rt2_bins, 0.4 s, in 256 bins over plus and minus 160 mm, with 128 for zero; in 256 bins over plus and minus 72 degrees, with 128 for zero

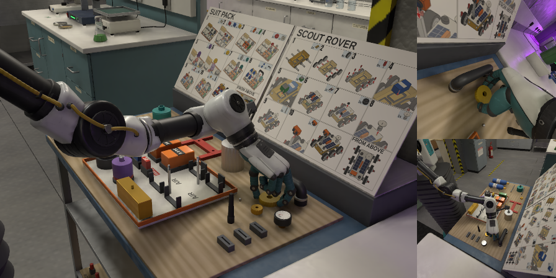R 502 -533 3, 0 0 -100, 1 -100 0, 41, tips 15 17 124, 24 74 125, 6 74 125, -10 40 64, -21 40 58. Base. Camera -321 -795 535, 81 41 -42, 45 -89 0

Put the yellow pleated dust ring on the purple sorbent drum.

0 129 128 138 128 128 128 185 128 128 128 128 128 128 128 128 128 128 128 125 128 128 126 128 128 128
